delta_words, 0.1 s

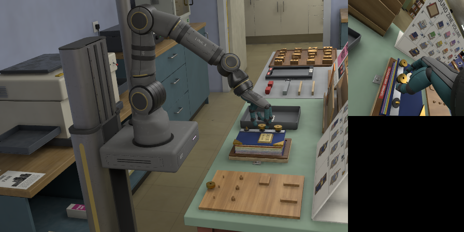R 228 513 1264, -1 100 1, 75 1 -66, 18, tips 13 18 105, 13 61 106, 6 37 62. Base. Camera 588, -3 34 94, 99 10 0

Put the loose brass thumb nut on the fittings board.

R right 1 up 1 near 2 cw 31 tipright 1 open 1t500500500i500500500m500500500 B500500500
